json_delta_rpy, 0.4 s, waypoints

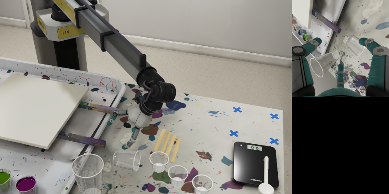R 921 -95 176, -34 -44 -83, 64 54 -55, 106, tips 0 -61 147, 52 31 147, -52 31 147. Camera 1823 -508 1105, -69 39 -61, 49 87 1

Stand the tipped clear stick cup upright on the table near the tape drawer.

{"arm": {"position": {"x": -0.2, "y": 0.3, "z": -101.1}, "rotation": {"roll": 0.1, "pitch": -0.1, "yaw": 0.0}, "thumb": {"thumb_x": 0.0, "thumb_y": 0.1, "thumb_z": 0.0}, "index": {"index_x": 0.3, "index_y": 0.3, "index_z": 0.0}, "middle": {"middle_x": -0.3, "middle_y": 0.3, "middle_z": 0.0}}}
